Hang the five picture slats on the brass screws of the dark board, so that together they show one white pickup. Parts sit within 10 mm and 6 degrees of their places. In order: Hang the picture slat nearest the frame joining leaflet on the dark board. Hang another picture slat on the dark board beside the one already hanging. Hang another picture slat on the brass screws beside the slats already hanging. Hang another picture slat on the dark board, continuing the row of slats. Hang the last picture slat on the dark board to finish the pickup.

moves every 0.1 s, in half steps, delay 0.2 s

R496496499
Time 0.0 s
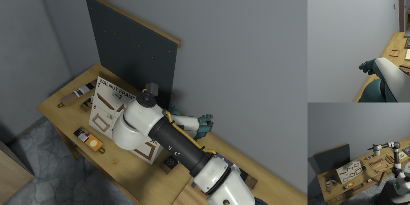C554 R529637341532557575592499461096t515488623i521606624m504606625r487607622l472604602e545612261

hold
Ri501500500r500489501l500498501
Ri502500500m501500500r500458494l502476507
Ri502500500m502500500r502437467l506446496
Rm502500500r503451448l507440468
Rl505463455
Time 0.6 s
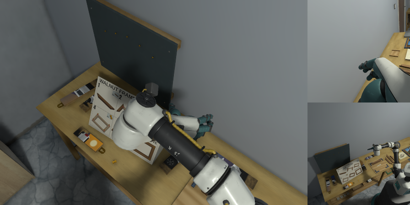C554 R529637341532557575592499461096t515488623i523605624m505606625r487575619l473588608e545612261

Rl501490466
hold
Rt500501500i500499500m500499500r500501495l500501494
R480498511499500504500t500512501i500487501m500488500
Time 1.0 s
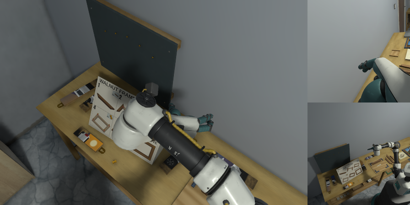C554 R529637341532557575592499461096t515488623i523606624m506606625r490539571l479538564e545612261

R453500529497498513500t500509501i500492501
R427518539494502528500t500507501i501494500m500490500
R408546539491506543500t500504500i501497500
R404568531487512554500t500510501i500495501m500497500r500500499l500501499
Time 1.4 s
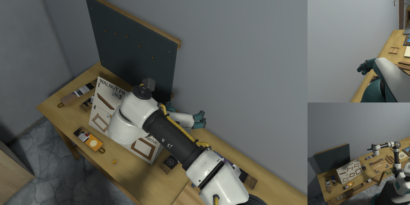C554 R526637344530559575592503461085t515497624i523596625m506597625r490540566l479539560e539606262

R413576523484518559500t500501500i500499500m500499500r499500500l500501500
R421576515484522557500t500509500i499495500m500495499r500500499l500500499
R424572510481526555500t500498500i500500499m501500500r500500501l501500500
R428568506481530553500i500501500m500501500
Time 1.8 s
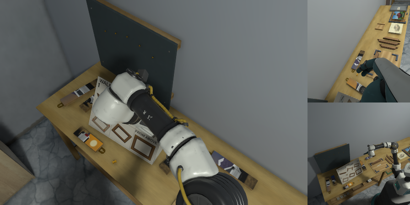C554 R505652350512574566581532450074t515503625i524592626m506592625r490540566l478539559e526599269

R427564504479532552500
R431560503475534546500
R435558504473536545500
R440556507473538543500
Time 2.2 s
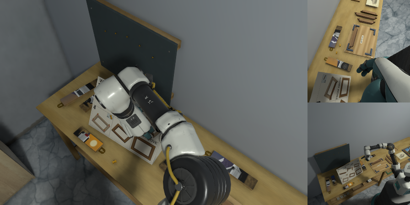C554 R492664352499583556558547433075t515502625i524592626m506592625r490540567l479539559e521602279

R443554510470540541500r500500499
R448554514469542537500
R450556517467542534500
R451562521466542532500
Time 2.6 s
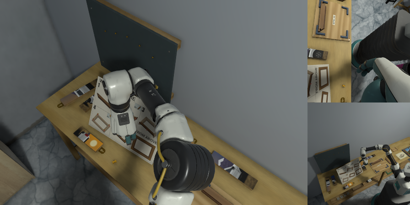C554 R478678353485591539519542411075t515502625i524592626m506592625r490540566l479539559e516608290

R454568524466540530500
R460568525469536525500
R470564521473528518500
R480544513482518512500
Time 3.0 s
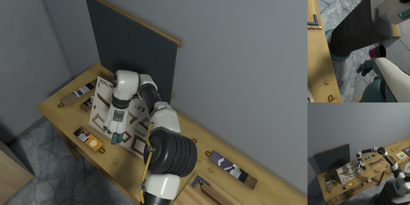C554 R468692358475594523485519403076t515502625i524592626m506592625r490540566l479539559e511619301

R490520502
R497500497
hold
hold
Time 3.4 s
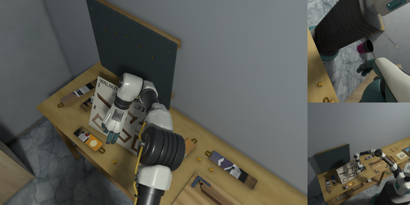C554 R465700360471595515474507404076t515502625i524592626m506592625r490540566l479539559e506627307

hold
hold
R499494496
hold
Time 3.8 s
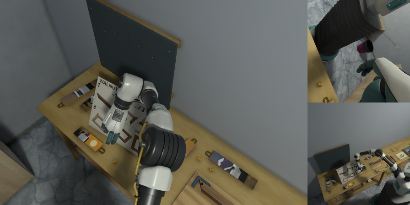C554 R465700360471594515474508404076t515502625i524592626m506592625r490540566l479539559e506627307

R499494494
hold
hold
hold
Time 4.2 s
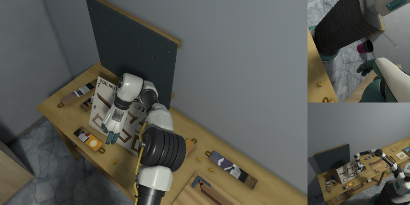C554 R465699360471594515474508404076t515502625i524592626m506592625r490540566l479539559e506627307

R499500496
R499510496e499518504
R499526496e499534506
R500542498e501548506
R498548498500500500500e502552508
R498554498e502554508
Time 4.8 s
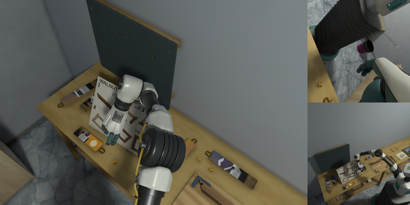C554 R465702360471594515474508404076t515502625i524592626m506592625r490540566l479539559e506630307

R499552496e504552507
R499540496500500500500e505546505
R501536496e505546505
R499538496e503548505
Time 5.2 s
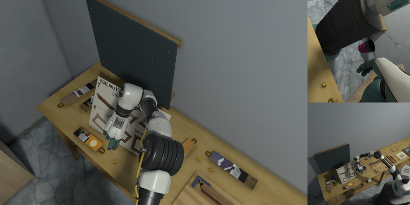C554 R464714360471595515474507404076t515502625i524592626m506592625r490540566l479539559e507640309

R499544496e504550507
R500542498e506548507
R499538496e505546505
R499538496e507546505
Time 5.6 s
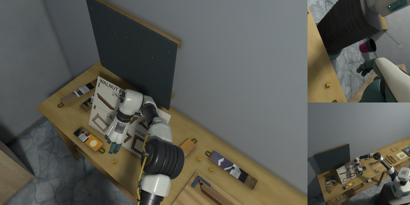C554 R464723360471595515474507404076t515502625i524592626m506592625r490540566l479539559e508649309

R499536496e507546505
R501536496e507548505
R499532496e509548504
R501524496e511546502
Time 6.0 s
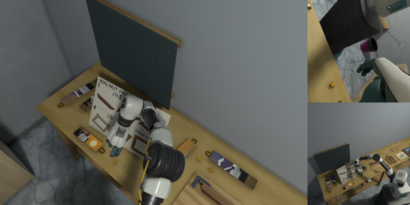C554 R465732360471595515474507404076t515502625i524592626m506592625r490540566l479539559e510657310

Re508530500
hold
hold
R499500494500500500500
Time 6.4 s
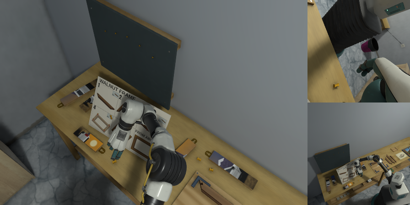C554 R465738360471595515474507404076t515502625i524592626m506592625r490540566l479539559e512665310

hold
R500500498
hold
B503503498
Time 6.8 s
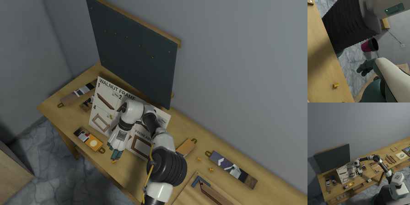C554 R465737360471594515474507404076t515502625i524592626m506592625r490540566l479539559e512665310

B510510495
B519518491
B526525487
B533531484
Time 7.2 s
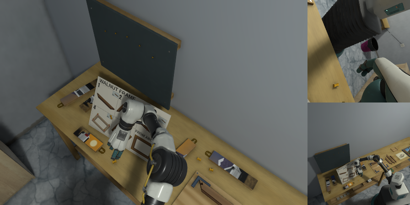C554 R464737360470594515473507404076t515502625i524592626m506592625r490540566l479539559e510665310

B538535482
B542539479
B546542477
B548544476
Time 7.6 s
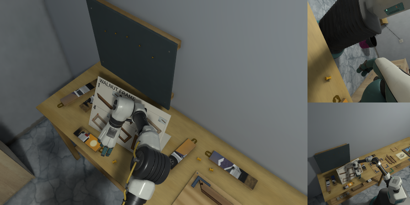C554 R453737364472594517469507405076t515502625i524592626m506592625r490540566l479539559e497665312

B548545477
B546543478
B543540479
B539536480
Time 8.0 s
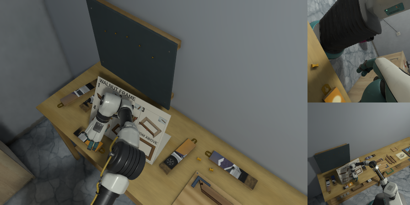C554 R437737371473595518463507408076t515502625i524592626m506592625r490540566l479539559e478665316

B534531483
B527525486
B520519490
B512512494
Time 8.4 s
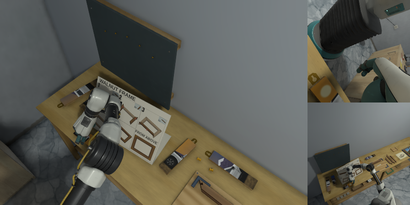C554 R425737378474595520457507410076t515502625i524592626m506592625r490540566l479539559e463665320

hold
hold
hold
hold
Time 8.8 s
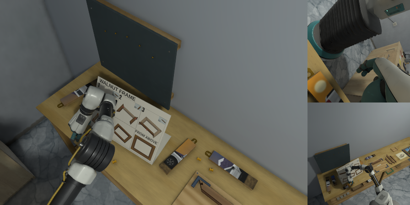C554 R420737380475595520455507411076t515502625i524592626m506592625r490540566l479539559e457665321

hold
hold
hold
hold
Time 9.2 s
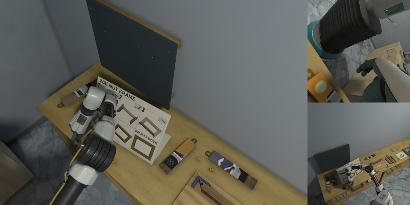C554 R421737380474594520455507411076t515502625i524592626m506592625r490540566l479539559e457665322

R502500500500502502500
R515516511500512508500
R530536524499522515500
R541544528498526517500
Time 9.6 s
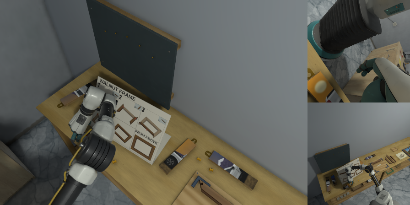C554 R421737380474594521455507411076t515502625i524592626m506592625r490540566l479539559e457665322

R540538522499524515500
R523520511500516508500
hold
hold
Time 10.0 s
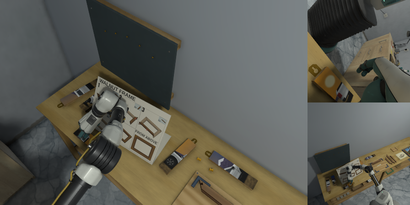C554 R428745386468592524441500419076t515502625i524592626m506592625r490540566l479539559e461674323

hold
hold
R490526490
R478556484
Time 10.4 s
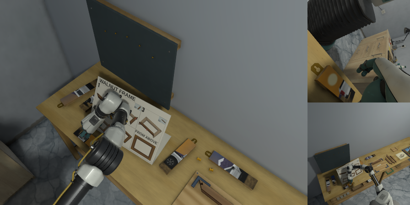C554 R428746386468591525439500421076t515502625i524592626m506592625r490540566l479539559e462675323

R476582483
R481584488502498500500
R490580490
R497566495
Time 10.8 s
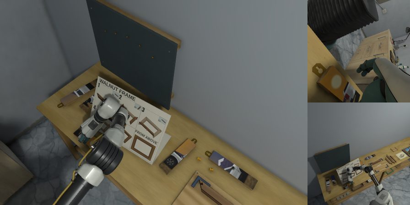C554 R425756385468591525439500421076t515502625i524592626m506592625r490540566l479539559e461677324

R499548496
R499530496
R497512497
R499506496
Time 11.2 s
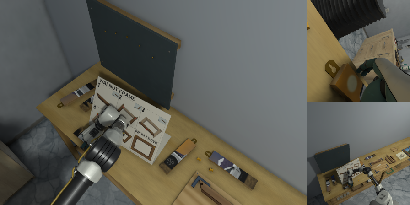C554 R424771384468591525440500420076t515502625i524592626m506592625r490540566l479539559e459682328

hold
Ri502501500
hold
Rt500509499i502489500m500488500
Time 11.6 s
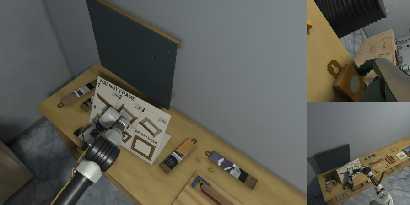C554 R424772383467591524440499420075t515502625i522592625m506592625r490540566l479539559e458683329

Ri502488500
Rt500510499i501488500m500488500
Rt500510500i501487500m500495500
Rt500499500i501487500m500499500
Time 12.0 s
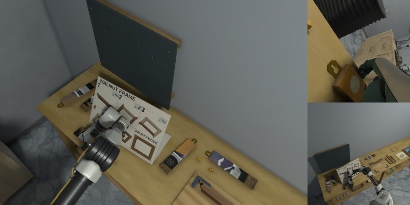C554 R424772383467591524440499420066t515507625i522591625m506585625r490540566l479539559e458683329

Ri501487500
Rt500503500i501498500m500497499
Rt500513499i501494500m500494498r500500498l500500498
Rt501520498i501490500m500491498r500500497
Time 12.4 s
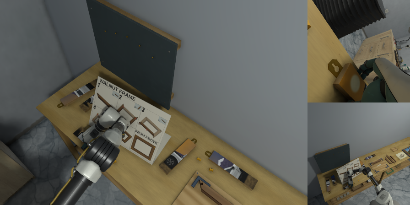C554 R424772383467591523440498420058t515510624i522587625m506580625r490540566l479539559e458683329

Rt501520497i501487500m500489498r500500497l500500497
R500494500i501486500m500486497r500500497
R500476502m500484497r500500497l501501498
R500444500503498495500t500518497m500483496r500500497l501501498
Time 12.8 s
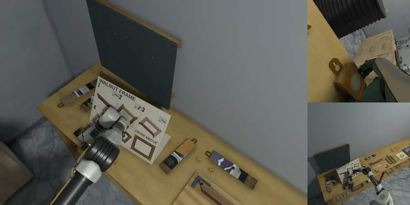C554 R424772383467591523440498420053t516516624i522587625m506581625r490540563l479539557e458683329

R497410495503496493500t500520497i500494500r500500497l500501498
R497386486503488485500
R502376481506480470500m499485497r500501497l500500498
R510388481506476462500
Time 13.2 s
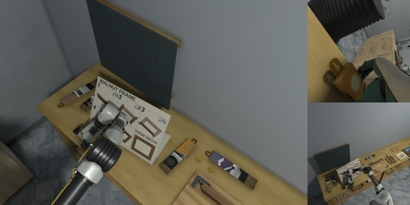C554 R424763384469592524441501420051t516514624i523581625m507579626r490540560l479541554e460679326

R519412484506480464500l500501498
R520442487504486472500
R513472493m500485496r499501499
R503490495
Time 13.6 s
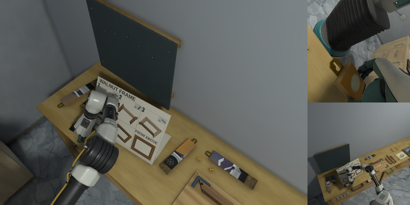C554 R426744381484595525453515413051t516514624i523581625m506580626r490541557l479541552e459666320

hold
Rr500502499
hold
hold
